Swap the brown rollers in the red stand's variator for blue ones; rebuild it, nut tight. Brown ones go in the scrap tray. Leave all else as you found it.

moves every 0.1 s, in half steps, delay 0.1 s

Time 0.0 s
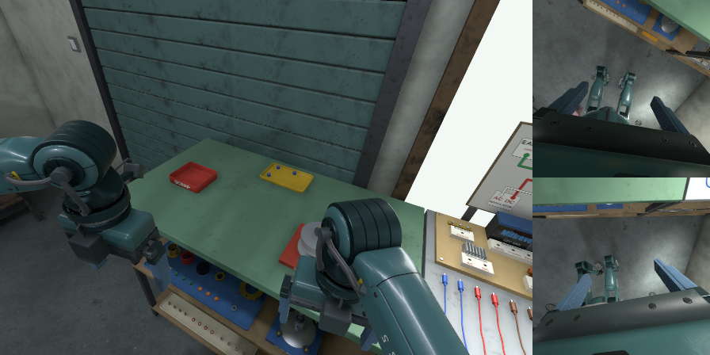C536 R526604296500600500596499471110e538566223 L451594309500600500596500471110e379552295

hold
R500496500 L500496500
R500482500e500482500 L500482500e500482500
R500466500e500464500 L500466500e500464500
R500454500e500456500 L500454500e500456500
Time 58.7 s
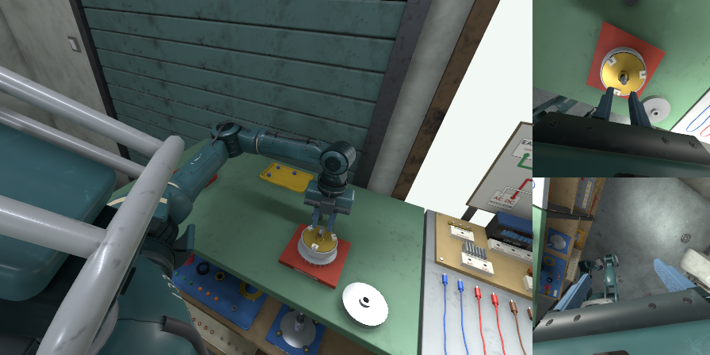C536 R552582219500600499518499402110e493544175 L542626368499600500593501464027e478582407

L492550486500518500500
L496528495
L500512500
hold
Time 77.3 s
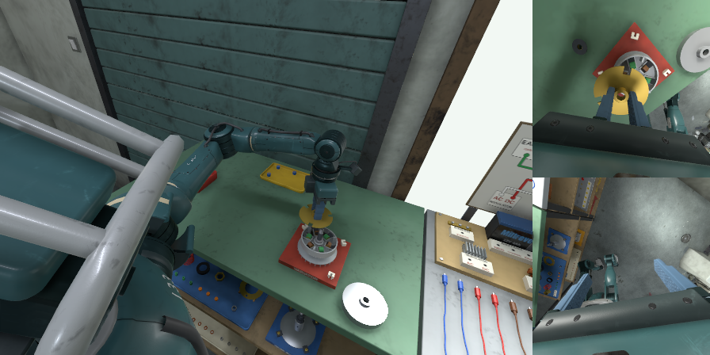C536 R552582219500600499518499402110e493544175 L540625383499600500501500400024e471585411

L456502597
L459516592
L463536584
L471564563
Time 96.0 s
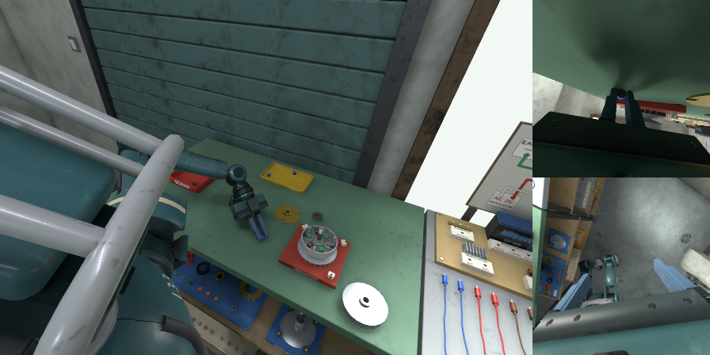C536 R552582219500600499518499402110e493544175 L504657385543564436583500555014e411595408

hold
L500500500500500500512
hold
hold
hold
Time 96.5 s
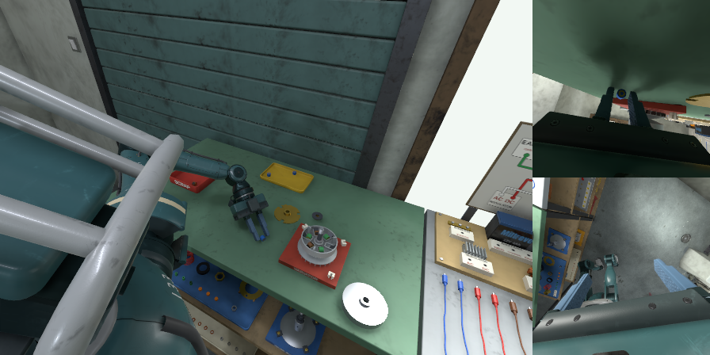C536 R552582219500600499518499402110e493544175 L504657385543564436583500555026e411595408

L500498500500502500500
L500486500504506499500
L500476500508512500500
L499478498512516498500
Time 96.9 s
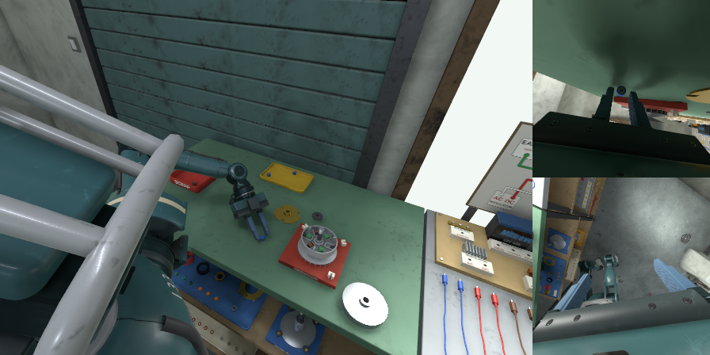C536 R552582219500600499518499402110e493544175 L504655385541565436585498553026e411595408

L501488496512520498500
L499494498514524498500
L498498499518528497500
L498498499520530496500
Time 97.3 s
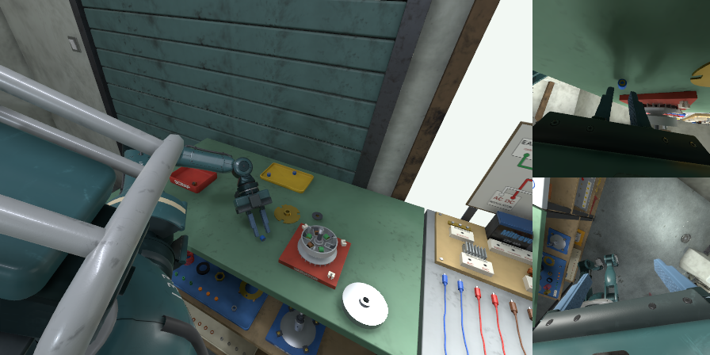C536 R552582219500600499518499402110e493544175 L504652385532571437592492538026e414595409

L499498498520530496500
L499498498520530496500
L498498499520530496500
L498498499520530496500
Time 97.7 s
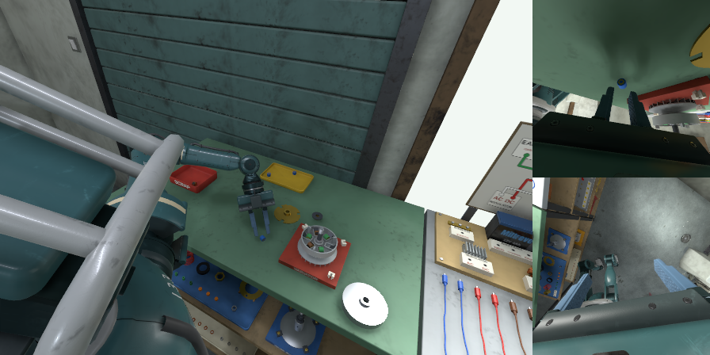C536 R552582219500600499518499402110e493544175 L504652385520579443598485514026e418595411

L499498498520532496500
L499500498520532496500
L500500500520530498500
L498498501520530498500
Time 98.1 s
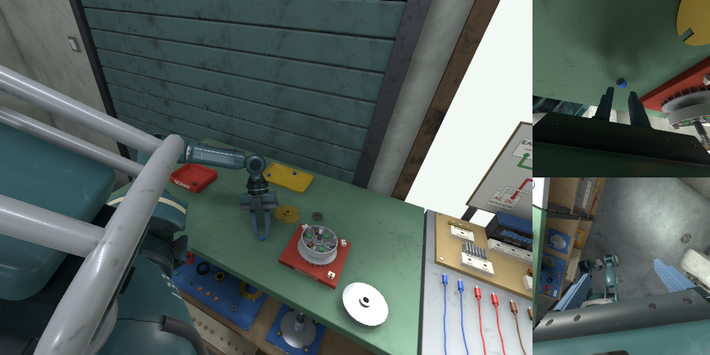C536 R552582219500600499518499402110e493544175 L503652384510587452598482488026e422595412

L500496500520530496500
L500498500520530496500
L500498500520530496500
L501498502520530496500
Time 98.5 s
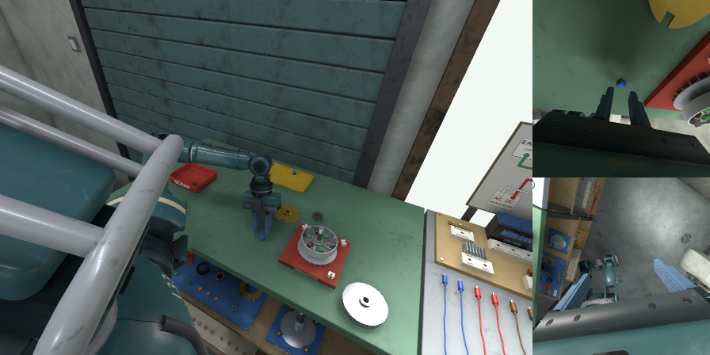C536 R552582219500600499518499402110e493544175 L503651384503593464591483463026e426596413

L502498501520530496500
L502498499520530496500
L501498502520530496500
L502496501522530496500
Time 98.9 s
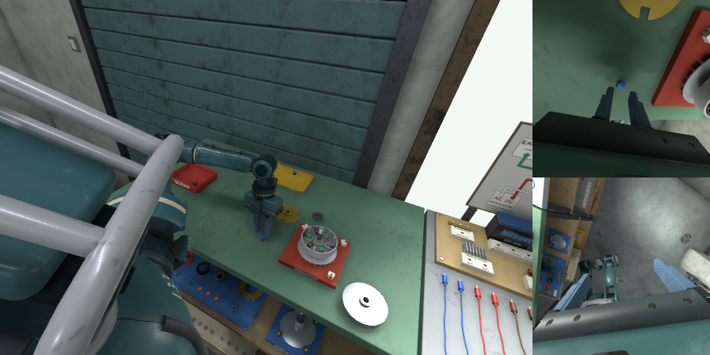C536 R552582219500600499518499402110e493544175 L504651385500598478579487441026e430596414

L502496501520530496500
L502496501520530496500
L502498501518528499500
L502498501514522498500
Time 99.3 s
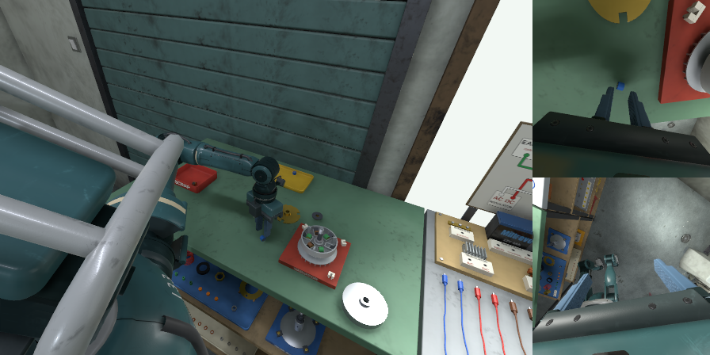C536 R552582219500600499518499402110e493544175 L504650385500600493563495423026e433596415

L500498500510516499500
L500498500506508498500
hold
L500500500500500500500
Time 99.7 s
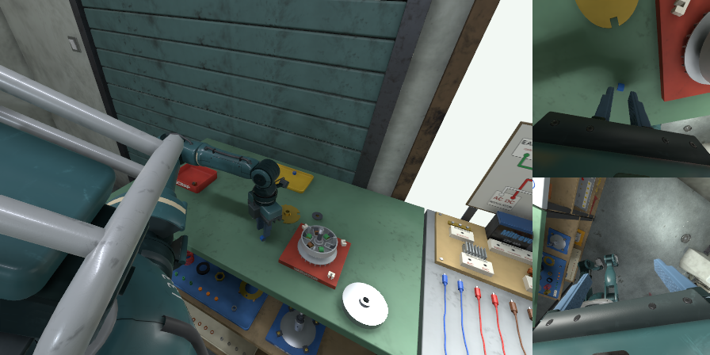C536 R552582219500600499518499402110e493544175 L504650385500600500555499417026e435596415

hold
L500504500500500500496
L498518501
L496532501500502500500
L498532501
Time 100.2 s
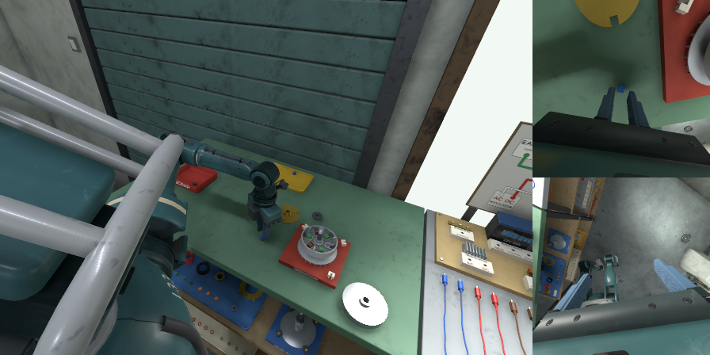C536 R552582219500600499518499402110e493544175 L504652385500600500555500417022e435596415

L500526500
L500514500
hold
hold
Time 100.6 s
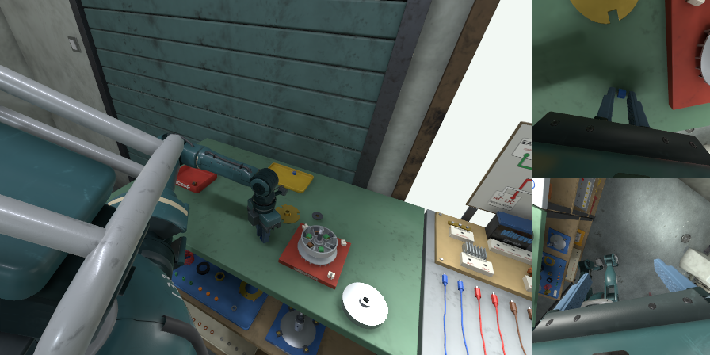C536 R552582219500600499518499402110e493544175 L504657385500600500555499416022e434596415

L500500500500500500477
hold
hold
hold
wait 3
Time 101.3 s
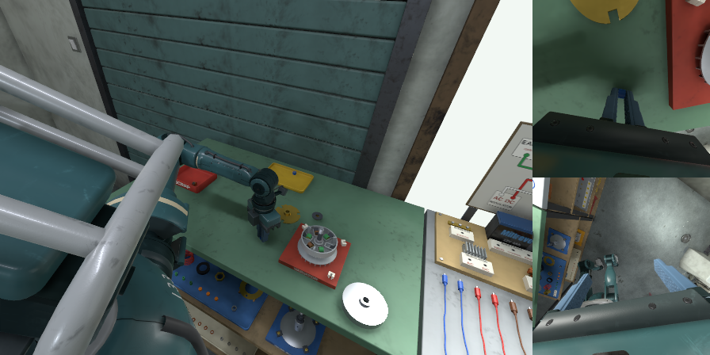C536 R552582219500600499518499402110e493544175 L504657385500600500555499416012e434596415

hold
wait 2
L500480500
L500460500
L500448500
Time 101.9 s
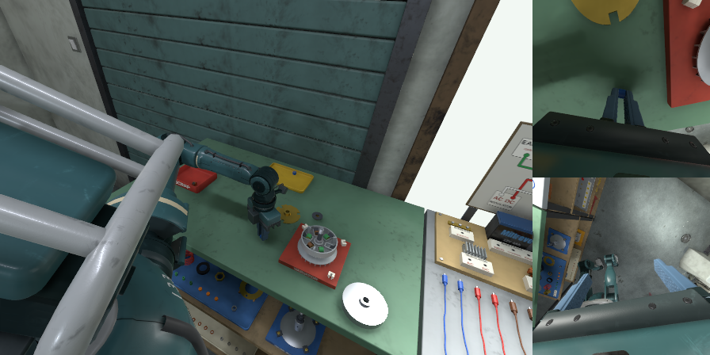C536 R552582219500600499518499402110e493544175 L504654385500600500555499416012e434596415

L502446499500502500500
L504440499500512500500
L508434498501526502500
L513430494501534502500
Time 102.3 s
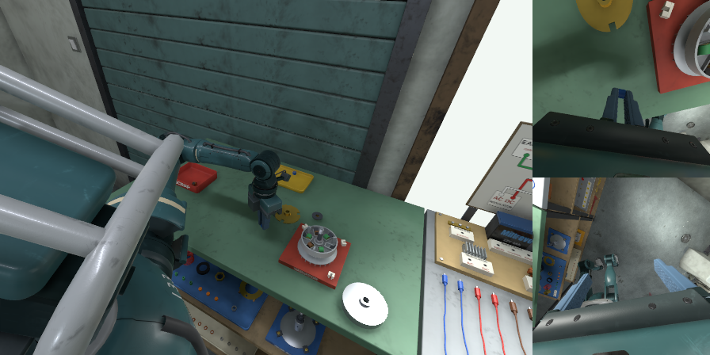C536 R552582219500600499518499402110e493544175 L504641385501600500549499413012e435596415

L522428491500536500500
L538438487500536500500
Re498500501 L554450484500536500500e575484500
L567472480501536502500
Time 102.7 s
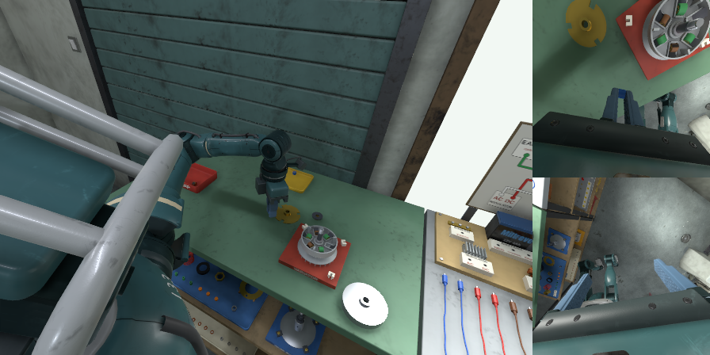C536 R552582219500600499518499402110e493544175 L511627383500600499523499403012e445595416

L572490476500536500500
L574502476500536500500
L576500475499536498500
L576500475502536499500
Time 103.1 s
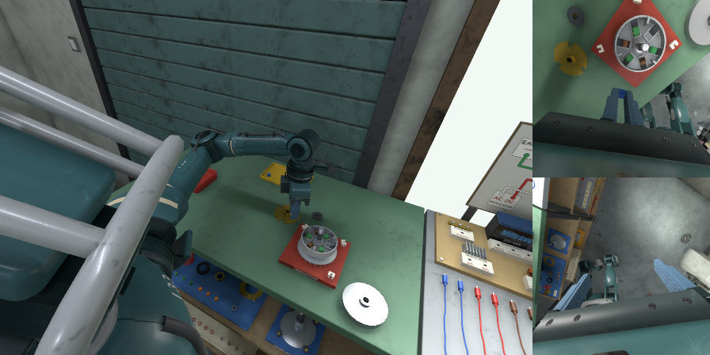C536 R552582219500600499518499402110e493544175 L527624378499600499496499400012e462592414

L576500475502536499500
L576500475499536498500
L574504476499536498500e562494471
L561522482500536500500e547496475
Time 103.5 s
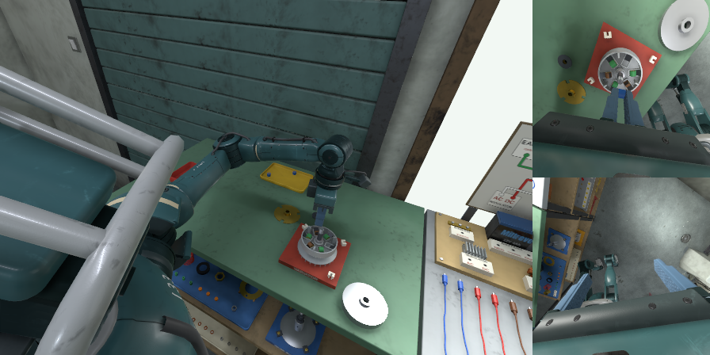C536 R552582219500600499518499402110e493544175 L543625372499600499468499405012e479592408

L544540487500532500500e532508482
L521550494501520498500
L506546498
L500528500
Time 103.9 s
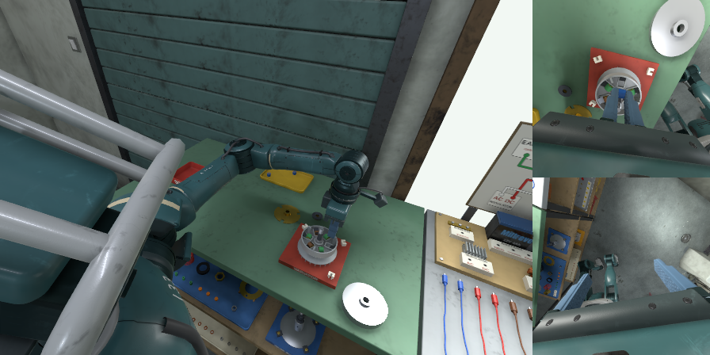C536 R552582219500600499518499402110e493545175 L551633369499600500450500413012e487593404

hold
hold
hold
L498514499
L498528499499498502500
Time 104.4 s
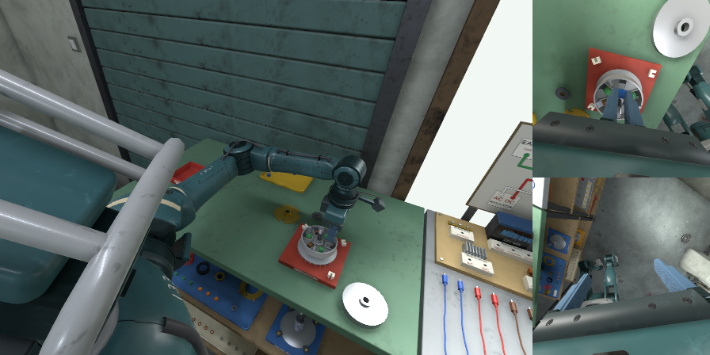C536 R552582219500600499518499402110e493544175 L551635369499600500451500413012e486594404

L498530499
L498522501500500500500
L498520501
L500518500
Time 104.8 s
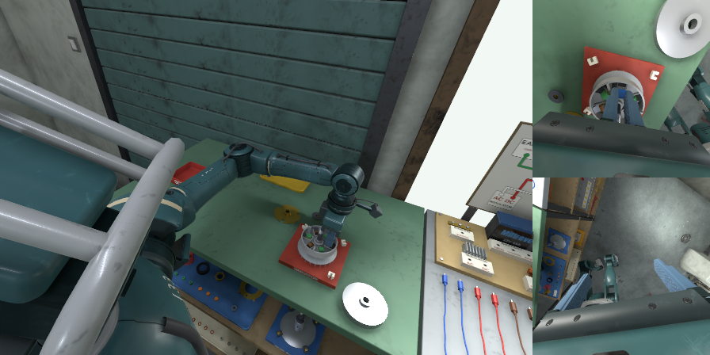C536 R552582219500600499518499402110e493544175 L551641369498600499451499413012e486597405

L500512500
hold
hold
L500500500500500500510
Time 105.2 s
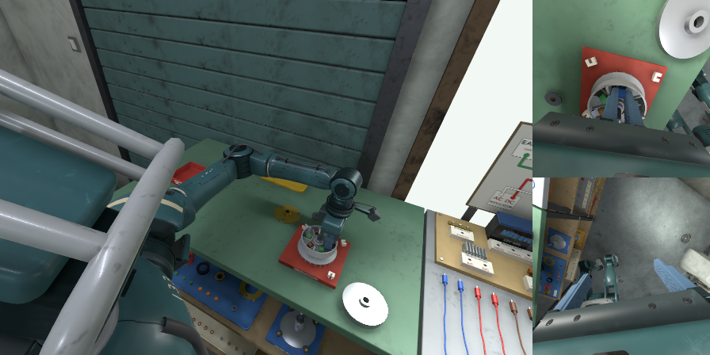C536 R552582219500600499518499402110e493545175 L551644369499600500451499413012e486598405

L499500498500500500504
hold
hold
hold
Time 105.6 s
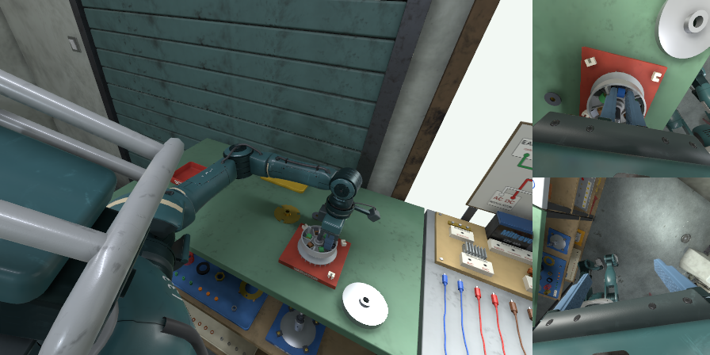C536 R552582219500600499518499402110e493545175 L551644369499600500451499413016e486598405

hold
L500498500
L500488500
L500474500
L500454500
L500440500500498500500
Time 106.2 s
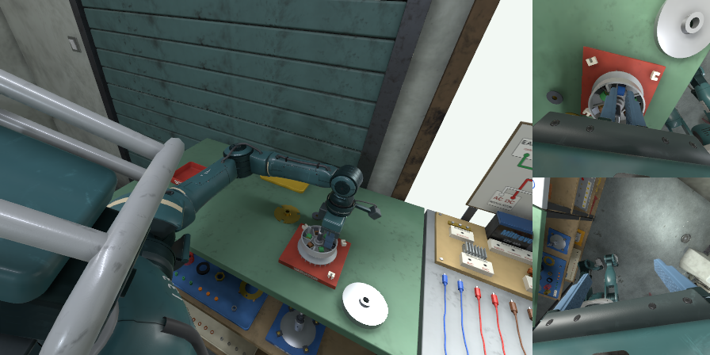C536 R552582219500600499518499402110e493544175 L551641369499600500451499413016e486597405

L500450500500488500500
L498470499501476502500
L494478500501468502500
L488480502500466500500e491486505
